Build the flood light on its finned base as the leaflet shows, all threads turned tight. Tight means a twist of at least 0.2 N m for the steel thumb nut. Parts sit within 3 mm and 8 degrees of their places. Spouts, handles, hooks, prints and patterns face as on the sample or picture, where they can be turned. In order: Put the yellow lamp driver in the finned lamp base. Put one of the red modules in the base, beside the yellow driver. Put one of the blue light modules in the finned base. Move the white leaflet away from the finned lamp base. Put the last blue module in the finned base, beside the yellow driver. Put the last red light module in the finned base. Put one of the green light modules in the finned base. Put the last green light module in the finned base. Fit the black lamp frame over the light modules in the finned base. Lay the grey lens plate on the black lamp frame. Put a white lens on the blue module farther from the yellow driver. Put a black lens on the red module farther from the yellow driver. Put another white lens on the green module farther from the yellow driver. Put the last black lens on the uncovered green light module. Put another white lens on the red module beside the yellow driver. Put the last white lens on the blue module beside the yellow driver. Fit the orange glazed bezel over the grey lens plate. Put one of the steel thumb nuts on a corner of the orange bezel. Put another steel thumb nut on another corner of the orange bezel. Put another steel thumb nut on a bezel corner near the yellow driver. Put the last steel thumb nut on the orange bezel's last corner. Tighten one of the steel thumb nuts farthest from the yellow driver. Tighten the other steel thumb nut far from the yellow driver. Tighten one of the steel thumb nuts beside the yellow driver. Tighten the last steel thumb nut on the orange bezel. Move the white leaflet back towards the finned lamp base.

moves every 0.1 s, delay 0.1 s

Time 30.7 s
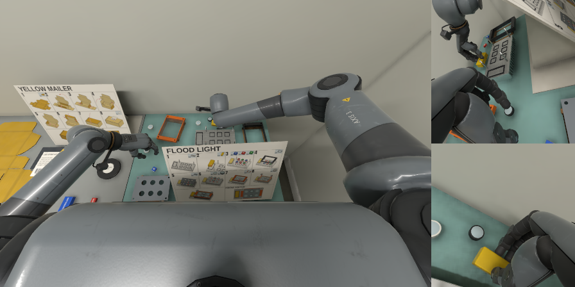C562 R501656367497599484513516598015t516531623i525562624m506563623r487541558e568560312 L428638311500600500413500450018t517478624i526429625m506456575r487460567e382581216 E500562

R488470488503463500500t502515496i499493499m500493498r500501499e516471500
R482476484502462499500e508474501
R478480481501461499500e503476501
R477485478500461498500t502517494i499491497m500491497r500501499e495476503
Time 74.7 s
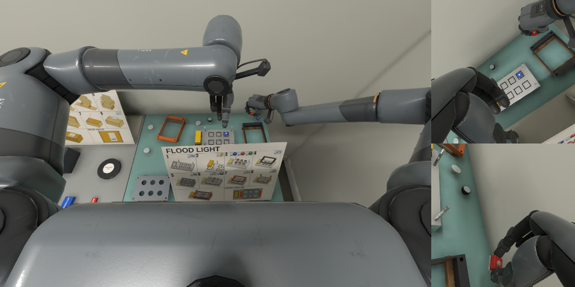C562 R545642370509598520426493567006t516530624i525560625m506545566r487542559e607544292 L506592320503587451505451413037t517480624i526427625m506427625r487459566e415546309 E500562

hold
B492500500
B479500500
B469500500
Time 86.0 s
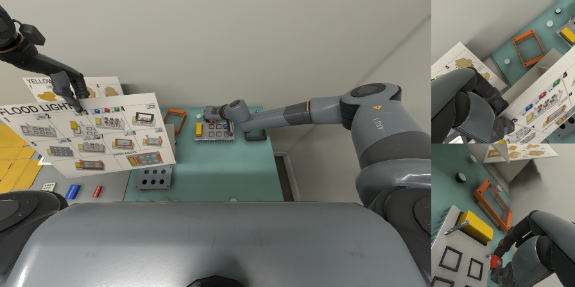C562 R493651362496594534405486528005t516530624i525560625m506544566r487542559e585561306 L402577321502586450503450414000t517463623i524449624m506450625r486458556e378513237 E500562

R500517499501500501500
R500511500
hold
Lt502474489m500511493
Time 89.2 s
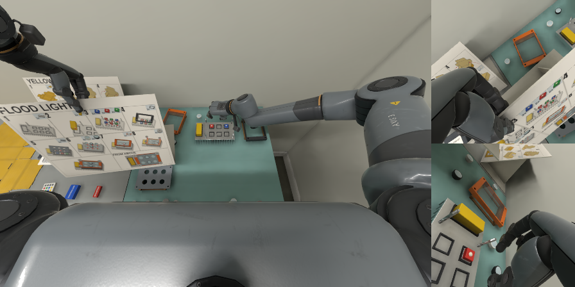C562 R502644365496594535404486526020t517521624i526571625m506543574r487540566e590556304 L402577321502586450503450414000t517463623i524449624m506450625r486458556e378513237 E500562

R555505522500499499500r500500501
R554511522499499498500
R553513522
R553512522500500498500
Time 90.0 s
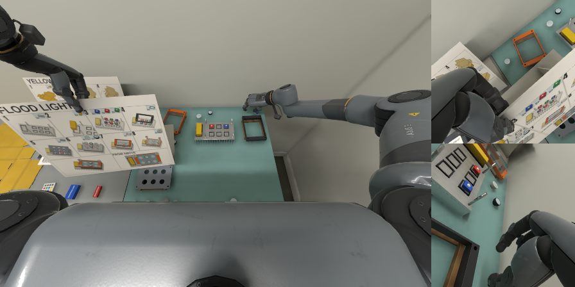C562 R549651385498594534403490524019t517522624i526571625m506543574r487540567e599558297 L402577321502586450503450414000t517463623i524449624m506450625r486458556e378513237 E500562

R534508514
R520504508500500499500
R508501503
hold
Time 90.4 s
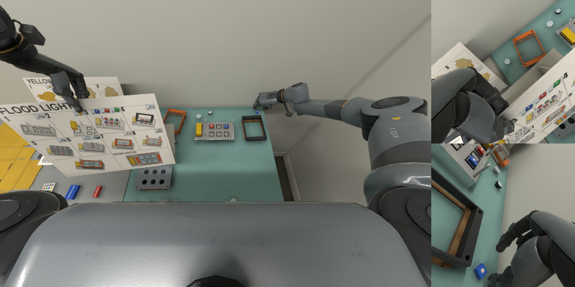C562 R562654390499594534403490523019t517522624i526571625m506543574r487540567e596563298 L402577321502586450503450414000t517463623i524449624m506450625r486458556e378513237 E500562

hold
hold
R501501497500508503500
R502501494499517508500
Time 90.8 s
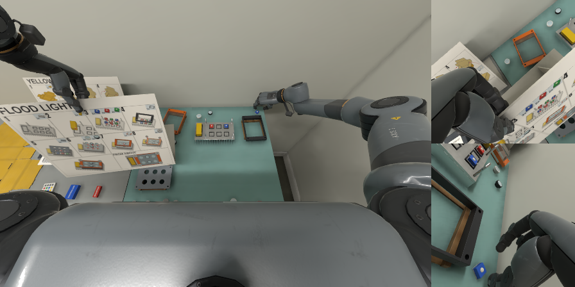C562 R562654390499594534403490524019t517522624i526571625m506543574r487540567e596563298 L402577321502586450503450414000t517463623i524449624m506450625r486458556e378513237 E500562

R502500491498526513500
R502500490497532515500
R503501488496534516500
R502500488496535516500
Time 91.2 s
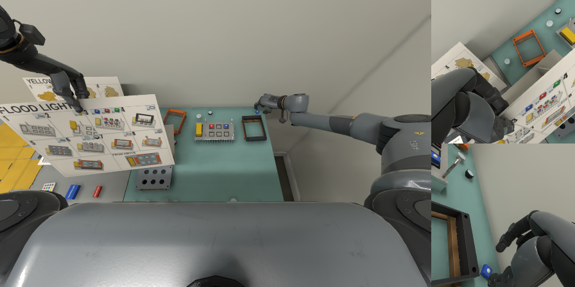C562 R562655386494595531425475561019t517522624i526571625m506543574r487540567e605567289 L402577321502586450503450414000t517463623i524449624m506450625r486458556e378513237 E500562

R502500489495535515500
R504500490495535515500
R506501493494535515500e489543467
R507502497493536514500e483536478
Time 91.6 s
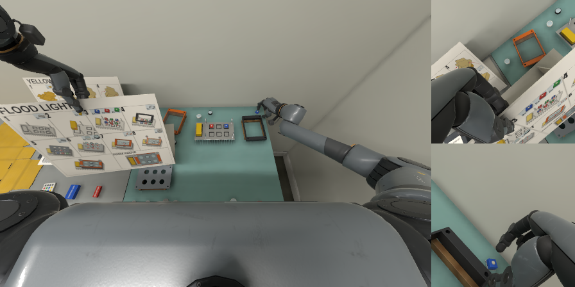C562 R563655381487595528473470592019t517522624i526571625m506543574r487540567e608584271 L402577321502586450503450414000t517463623i524449624m506450625r486458556e378513237 E500562

R504501504493535514500e476532489
R503502509493535514500e472528499
R501502511492535513500e470522508
R500501512491535513500e468517515
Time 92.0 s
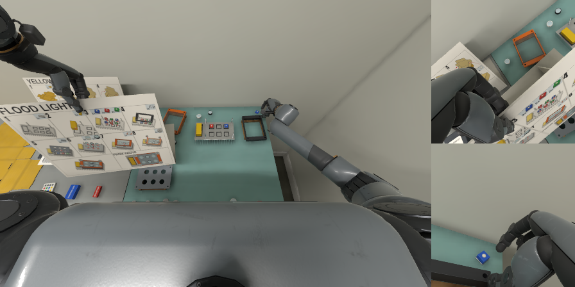C562 R565655384481595525529482594019t517522624i526571625m506543574r487540567e600597265 L402577321502586450503450414000t517463623i524449624m506450625r486458556e378513237 E500562

R500500512490535512500e467512520
R500501511490534511500e468508523
R498500509492527509500e474503521
R498500506494518506500
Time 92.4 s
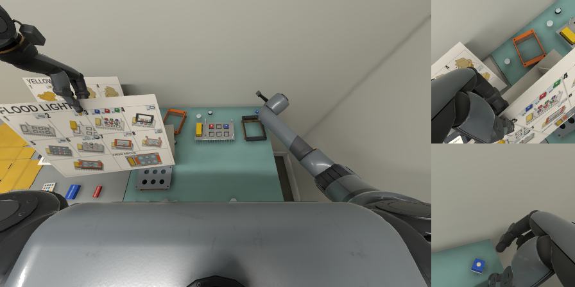C562 R566655388475594522573504568019t517522624i526571625m506543574r487540567e587603272 L402577321502586450503450414000t517463623i524449624m506450625r486458556e378513237 E500562

R499499503497509503500
R499500501499503501500
hold
hold
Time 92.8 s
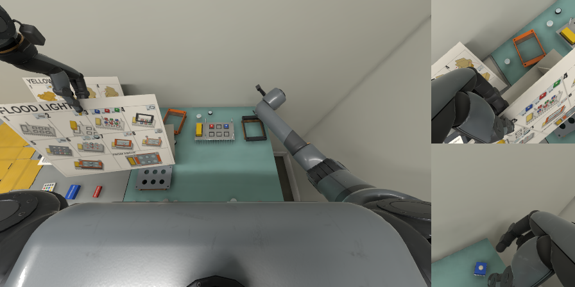C562 R566655389473594521581510558019t517522624i526571625m506543574r487540567e582603277 L402577321502586450503450414000t517463623i524449624m506450625r486458556e378513237 E500562

R496502504
R493505507501500499500
R492511508
R492515508
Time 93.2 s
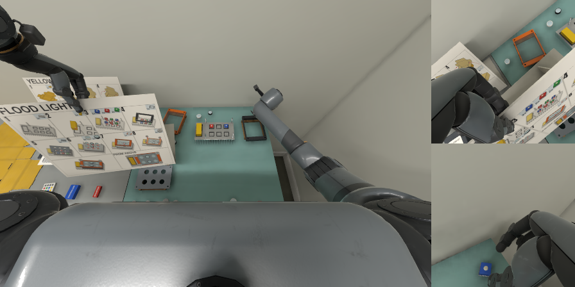C562 R564657391474594522581509558019t517522624i526571625m506543574r487540567e580603278 L402577321502586450503450414000t517463623i524449624m506450625r486458556e378513237 E500562

R494518505
R497517503 Lt503474488i499511495m500510494
R500514501
R500510499
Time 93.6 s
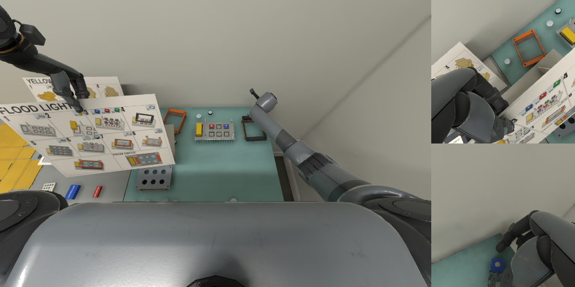C562 R562665394474594522581509558019t517522624i526571625m506543574r487540567e575603281 L402577321502586450503450414000t517463623i524448624m506450625r486458556e378513237 E500562

R500506499
hold
hold
hold
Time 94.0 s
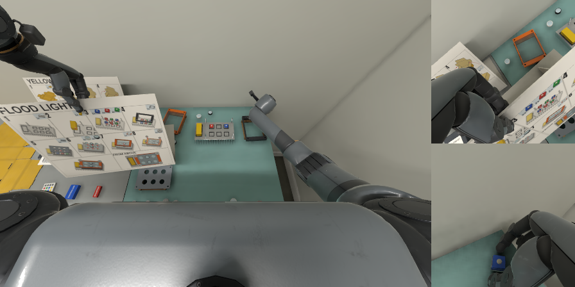C562 R562667394474594522581509558019t517522624i526571625m506543574r487540567e574603281 L402577321502586450503450414000t517463623i524448625m506450625r486458556e378513237 E500562

R501501500
R501502500
hold
R500502500500500500500
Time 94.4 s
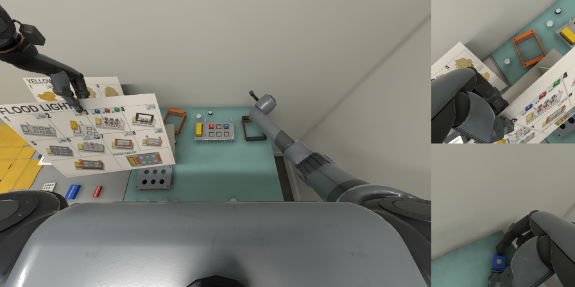C562 R562667394474594522581508558018t517522624i526570625m506543574r487540567e574603281 L402577321502586450503450414000t517463623i524448624m506450625r486458556e378513237 E500562

hold
hold
R500501499t500505500i500496500
R501500499
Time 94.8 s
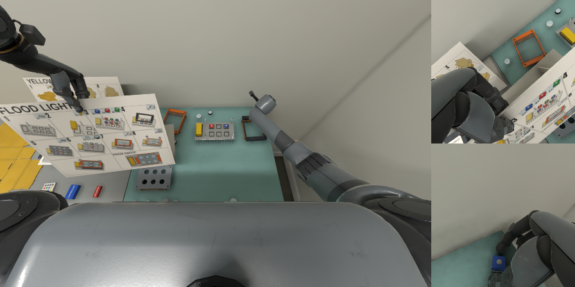C562 R562667394474594523581508558018t517522624i526570625m506543574r487540567e574603282 L402577321502586450503450414000t517463623i524448625m506450625r486458556e378513237 E500562

R501500499
Rt500504500i500495500
Rt500504500i500495500
Ri500495500
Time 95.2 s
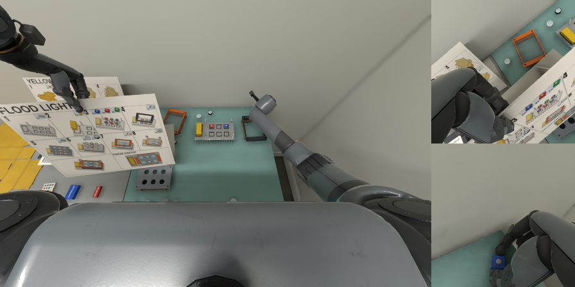C562 R562667393474594522581508558011t517528624i525566625m506543574r487540567e574603281 L402577321502586450503450414000t517463623i524448625m506450625r486458556e378513237 E500562

Rt500504500i500495500
Rt500504500i500495500
Rt500500499i500498500
Rt501504499i500494498r500500499
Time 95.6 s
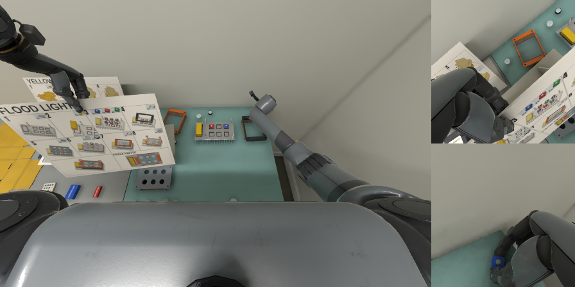C562 R562667393474594522581508558006t517530624i525562626m506543574r487540567e574603281 L402577321502586450503450414000t517463623i524448625m506450625r486458556e378513237 E500562

Rt501509497i499490496m500500497r500500497
Rt501512497i499489496
Rt501510497i499492497m500500497r500500497
Rt502506499i500496499m500500497r500500497
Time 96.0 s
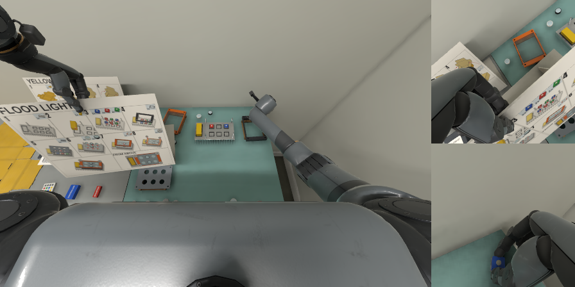C562 R562667393474594522581508558005t516531623i525560625m506543572r487540564e574603281 L402577321502586450503450414000t517463623i524448625m506450625r486458556e378513237 E500562

Rt502504499i500497499m500500497r500500497
Rm500500497r500500497
Rm500500497r500501498
Rm500501498
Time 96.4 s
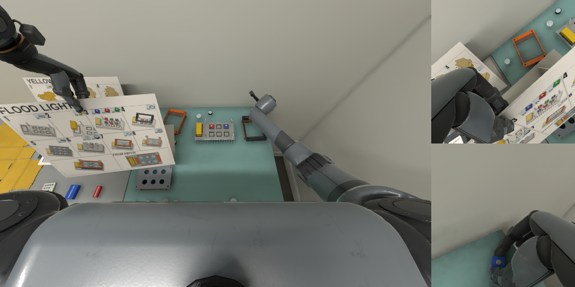C562 R562667393474594522581508558005t517531623i525561625m506543568r487540560e574603281 L402577321502586450503450414000t517463623i524448625m506450625r486458556e378513237 E500562

hold
hold
hold
hold
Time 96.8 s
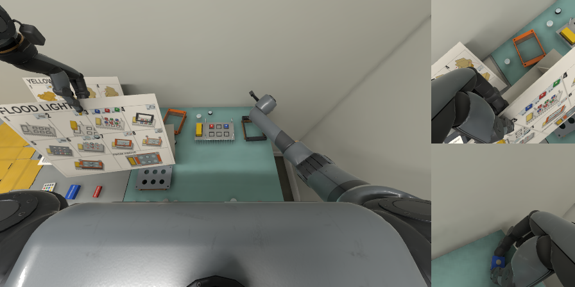C562 R562667393474594522581508558006t517531623i525561625m506544567r487541560e574603281 L402577321502586450503450414000t517463623i524448625m506450625r486458556e378513237 E500562

hold
hold
hold
hold
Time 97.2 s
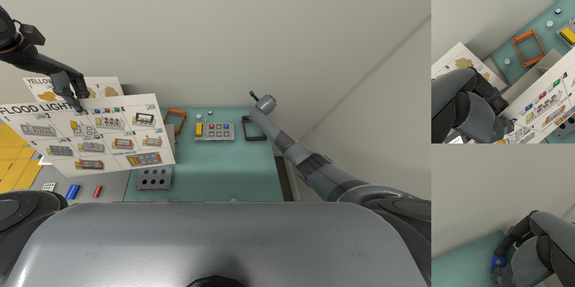C562 R562667393474594522581508558006t517531623i525561625m506544567r487541560e574603281 L402577321502586450503450414000t517463623i524448625m506450625r486458556e378513237 E500562

hold
hold
hold
hold
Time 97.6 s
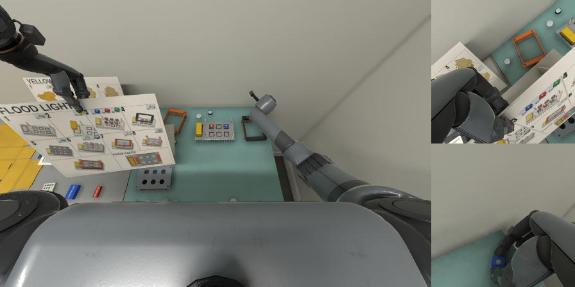C562 R562667393474594522581508558006t517531623i525561625m506544567r487541560e574603281 L402577321502586450503450414000t517463623i524448625m506450625r486458556e378513237 E500562

R500490500
R499479499500497500500
R493466496499484496500e521495495
R485458492499470491500e531491493
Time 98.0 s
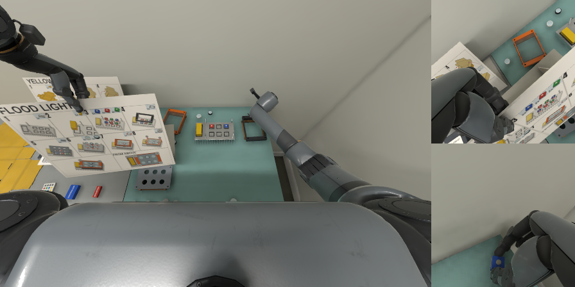C562 R561661393474594521578508562006t517531623i525561625m506544567r487541560e576603280 L402577321502586450503450414000t517463623i524448625m506450625r486458556e378513237 E500562

R473463485498463490500t501505499i499495498e530490492
R462475478497460492500t501506499i499493498m500500499r500501499e524490493
R455486474497459493500t501507498m500500498r500501498e519490496
R453493474497460495500t501509498i499492497e515489501
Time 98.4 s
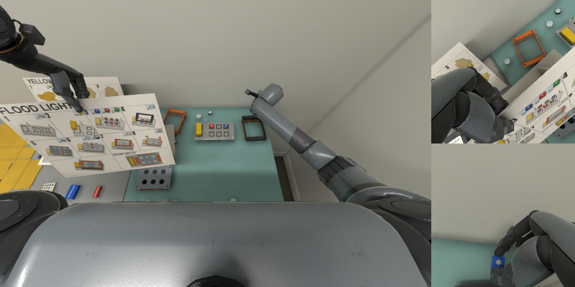C562 R548647385480598506534501594006t517531623i525561625m506544566r487542559e588599277 L402577321502586450503450414000t517463623i524448624m506450625r486458556e378514237 E500562

R453497474496460497500t502510498i499491497m500500498r500501498
R453498473495459498500t502511497i499489496
R452498473494459500500
R452498473493460502500
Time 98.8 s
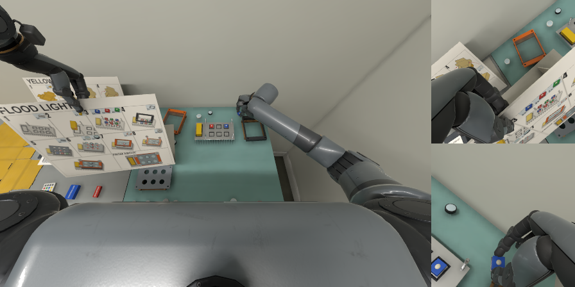C562 R528646372487599490475507597005t516531623i525561624m506544564r486543557e593594279 L402577321502586450503450414000t517463623i524448625m506450625r486458556e378513237 E500562

R452498473493460503500
R452498473492460505500
R452498473491460507500
R454498474491462507500
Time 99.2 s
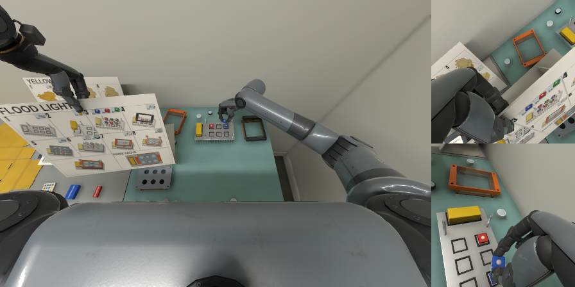C562 R508645360494596474425513565005t516531623i525561624m506544564r486543557e588589288 L402577321502586450503450414000t517463623i524448625m506450625r486458556e378513237 E500562

R462498479493470507500
R474498485495480506500
R487499491497489503500
Rt503508498i499491497m500501499
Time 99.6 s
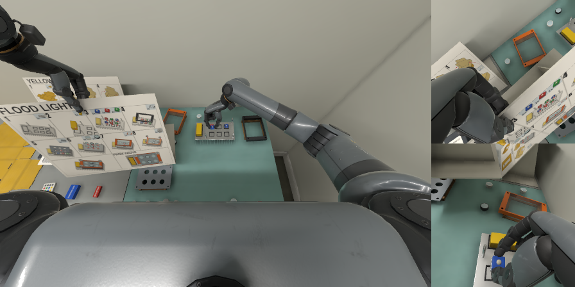C562 R494644352498593464405509529005t516532623i525561624m506544564r486543557e577587297 L402577321502586450503450414000t517463623i524448625m506450625r486458556e379513237 E500562

Rt503505499i500495499
Rt503504499i500496499m500500501r500499501
Rt502504499m500499502
Rm500499503r500499502
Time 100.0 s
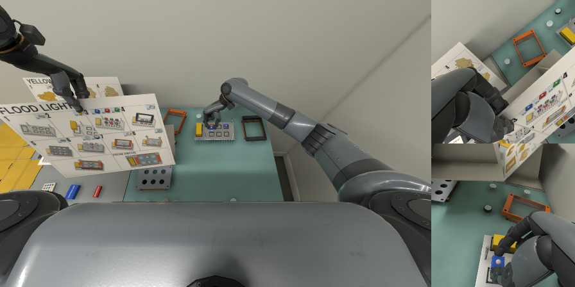C562 R493644351498593463404509528006t517531623i525562625m506545564r486543557e575587297 L402577321502586450503450414000t517463623i524448625m506450625r486458556e378513237 E500562

R500505501501500501500
R500515502502499502500
R499523502503499502500
R499525502503499501500
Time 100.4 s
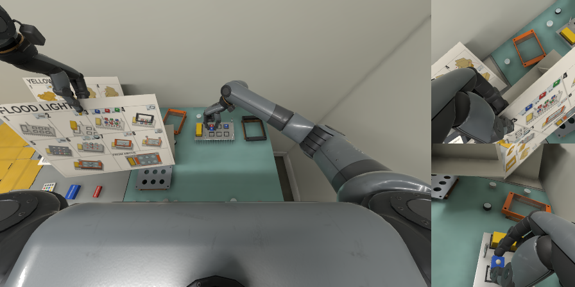C562 R493649352497594465404507527006t518531623i525561625m506544566r487542559e574588297 L402577321502586450503450414000t517463623i524448625m506450625r486458556e378513237 E500562

R499522501
R500516500
R500510499500500501500
hold
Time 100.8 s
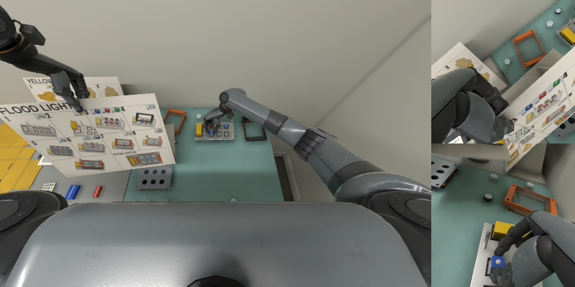C562 R493657352497594467404506527006t518531623i525561625m506544566r487542559e571591296 L402577321502586450503450414000t517463623i524448625m506450625r486458556e378513237 E500562

hold
hold
hold
hold
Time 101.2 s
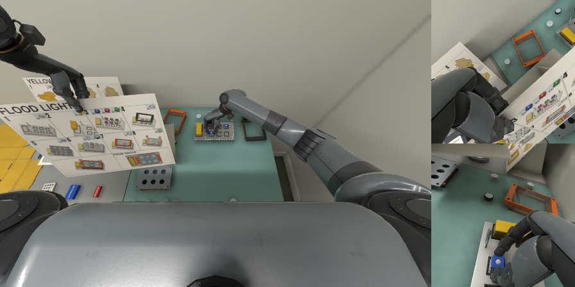C562 R493658352496594467404505527006t518531623i525561625m506544566r487542559e570591296 L402577321502586450503450414000t517463623i524448625m506450625r486458556e378513237 E500562

R500500500501499499500
R500501500
R500502499501499500500t500504499
R500503499
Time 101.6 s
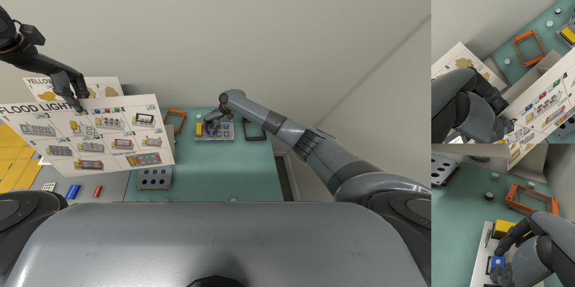C562 R493658353497595468404506526006t518531623i525561625m506544566r487542559e570591296 L402577321502586450503450414000t517463623i524448625m506450625r486458556e378513237 E500562

R500503500
R500503500
Rt500505499
Rt500507498i499494498
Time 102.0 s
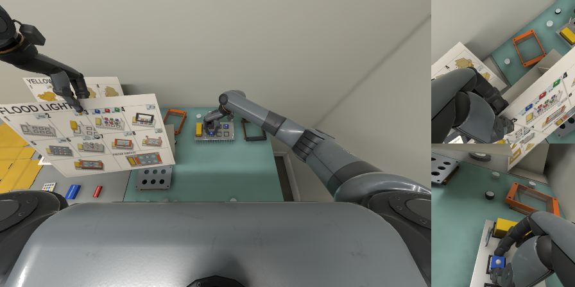C562 R493659353497595468403505525006t517530623i525561625m506544566r487542559e570591296 L402577321502586450503450414000t517463623i524448625m506450625r486458556e378513237 E500562

Rt501506499i500496499
Rt501507498i500494498m500500499r500500499
Rt501505499i500495499
Rt500502500i500498500r500500499
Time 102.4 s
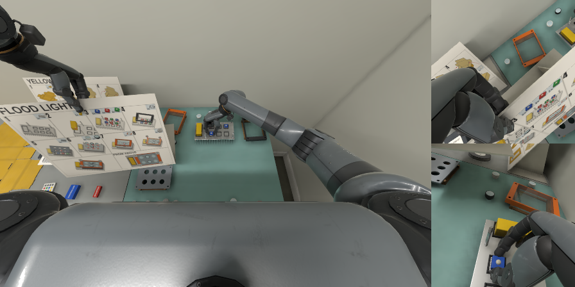C562 R493659353497595468403506525006t517531623i525561625m506544566r487542558e570591296 L402577321502586450503450414000t517463623i524448625m506450625r486458556e378513237 E500562

R501500500t500499500i500501500m500500501r500500501
Rt500498500m500500501r500500501
Rt500498500i500502500
Rt500498500i500502500
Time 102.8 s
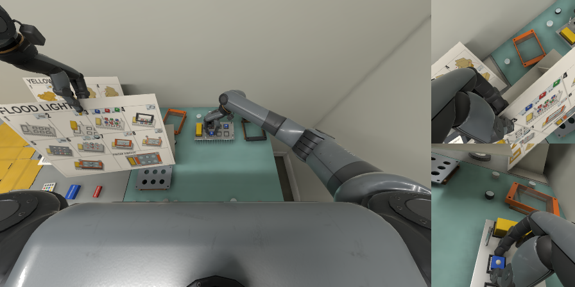C562 R493659353497595468403505525008t517529623i525562625m506544566r487542559e570591296 L402577321502586450503450414000t517463623i524448625m506450625r486458556e378513237 E500562

R500500499t500498500i500502500
Ri500502500
R500499500t500498500i500503500
R500494500t500495500i501508500m500500503r500499503
R500487500m500500505r500499505
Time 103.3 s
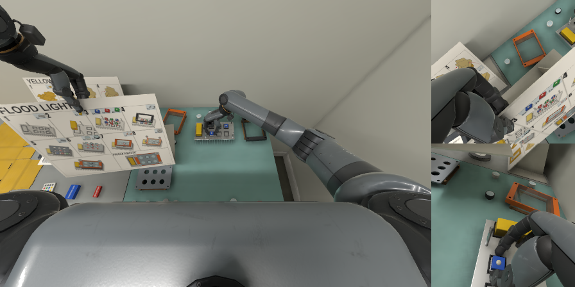C562 R493659353497595468403506525011t517527623i525564625m506544566r487542559e570591296 L402577321502586450503450414000t517463623i524448625m506450625r486458556e378513237 E500562

R501477500i500504500m500500506r500499505
R501469500m500500505r500499504
R500471500m500500504r500499503
R500479499r500500502
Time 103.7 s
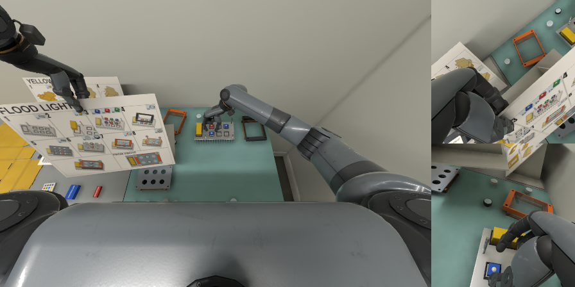C562 R493650353497595468403505525018t517523623i526571625m506544572r487541564e573589296 L402577321502586450503450414000t517463623i524448625m506450625r486458556e378513237 E500562

R500489499
Rr500500501
hold
hold
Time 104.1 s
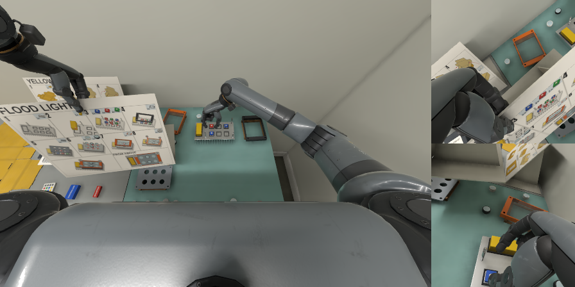C562 R493644352497595468403505525019t517522623i526570625m506544575r487540566e575588297 L402577321502586450503450414000t517463623i524448625m506450625r486458556e378513237 E500562

Re504491505
Re508482510
Re508477513
Re506476513
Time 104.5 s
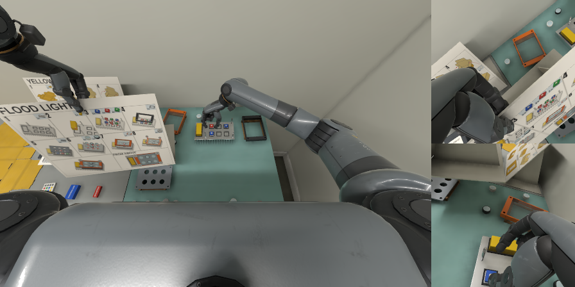C562 R493645352497595468403506525019t517522623i526570625m506544575r487540567e577584299 L402577321502586450503450414000t517463623i524448625m506450625r486458556e378513237 E500562

R500499500e505475513
R500499500e503477511
Re501486506
hold
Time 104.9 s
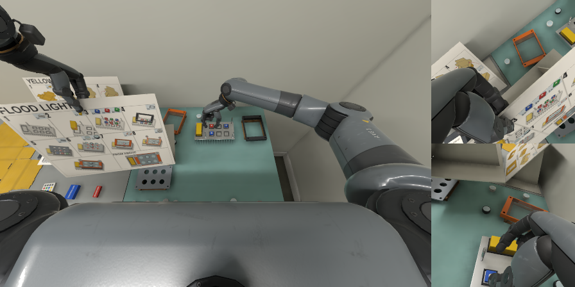C562 R493644352497595468403506525019t517522623i526570625m506544575r487540567e579574304 L402577321502586450503450414000t517463623i524448625m506450625r486458556e378514237 E500562

hold
R501500499500516494500
R502501499500532489500
R502500497500536488500e516501492
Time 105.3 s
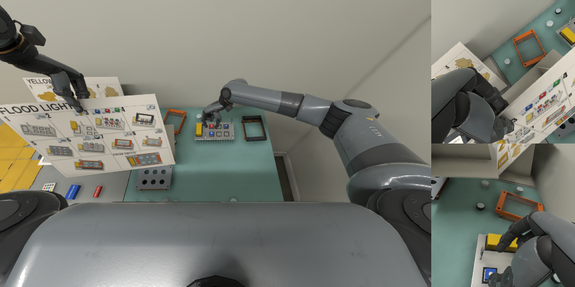C562 R493645352498595468409512541019t517522623i526570625m506544575r487540567e581571304 L402577321502586450503450414000t517463623i524448625m506450625r486458556e378513237 E500562

R502499495500534489500
R503500494500530491500
R504500494500524493500
R504501493500521493500
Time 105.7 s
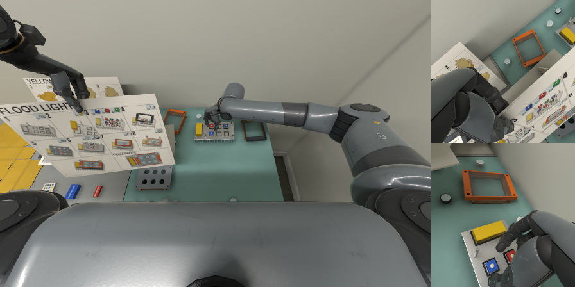C562 R494645350497595468440524577019t517522623i526570625m506544575r487540567e586572302 L402577321502586450503450414000t517463623i524448625m506450625r486458556e378513237 E500562

R506501490501522493500
R511502482502525492500
R519503470503526492500
R525504459504522493500
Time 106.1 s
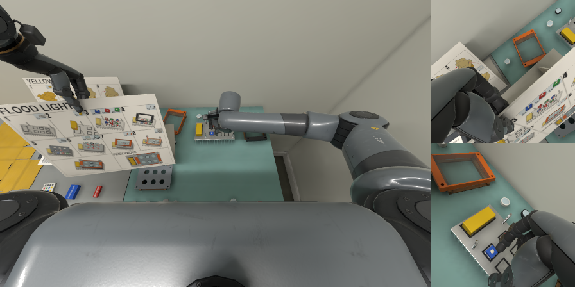C562 R498645344497596471473527592019t517522623i526570625m506544575r487540567e588576298 L402577321502586450503450414000t517463623i524448625m506450625r486458556e378513237 E500562

R530504452505510496500
R532505449505497500500e538497469
R532506448505487502500e543488464
R532507448505480503500e543482459
